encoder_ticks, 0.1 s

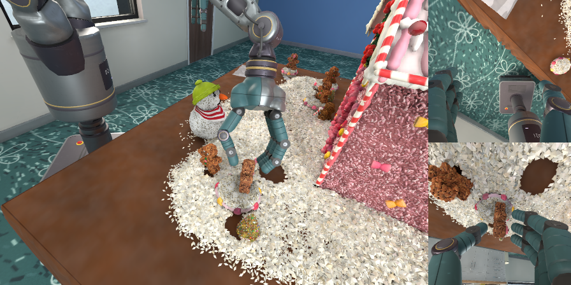R joints 6 69 -64 55 20 53 -25, 735 -777 892, -10 -41 -91, 97 -23 -1, 60, tips 0 -46 232, 37 43 235, 0 43 234, -37 43 235. L joints -18 33 -26 91 -8 58 90, 716 266 1083, 0 0 -100, 0 -100 0, 202, tips 0 120 232, 37 -117 234, 0 -117 234, -37 -117 234. Torso joints 109. Camera 528 -1197 1307, 17 76 -62, 98 -17 6
2118,2837,1322,2678,2281,2650,1766,60,0,-46,232,37,43,235,0,43,234,-37,43,235,1846,2420,1756,3083,1960,2703,3072,202,0,120,232,37,-117,234,0,-117,234,-37,-117,234,109

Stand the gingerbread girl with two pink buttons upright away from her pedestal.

2137,2851,1333,2670,2283,2628,1764,59,0,-45,232,37,41,235,0,42,234,-37,41,235,1846,2420,1756,3083,1960,2703,3072,202,0,120,232,37,-117,234,0,-117,234,-37,-117,234,109
